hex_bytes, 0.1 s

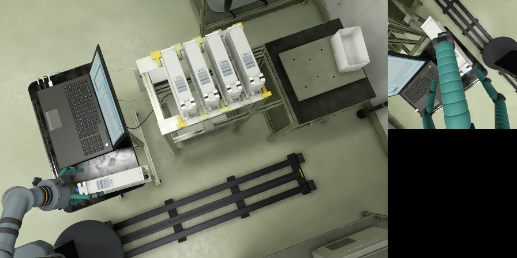R -398 1222 -19, 37 92 10, 29 -1 -96, 128. Base. Camera 1610, 0 99 17, 100 0 0

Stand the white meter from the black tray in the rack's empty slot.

8348198B87E7867808000800800800
